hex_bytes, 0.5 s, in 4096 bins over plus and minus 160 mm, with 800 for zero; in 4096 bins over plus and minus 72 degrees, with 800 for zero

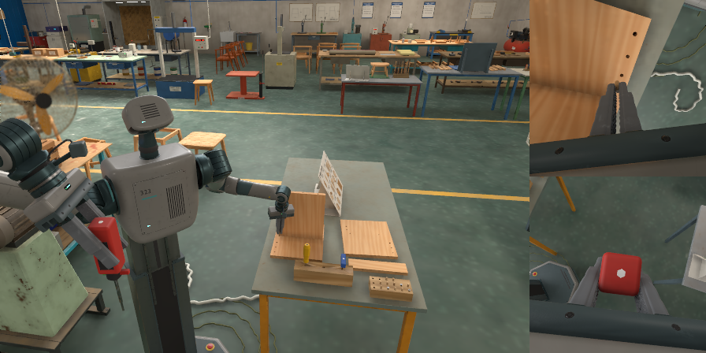R -294 435 570, 50 86 1, 2 0 -100, 42. L 64 1120 1634, -5 98 20, -97 -1 -23, 6. Base. Camera 1220, -1 44 90, 100 1 0

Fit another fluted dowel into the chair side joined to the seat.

800800800800800800C097F28409688058007EBFFF800800800
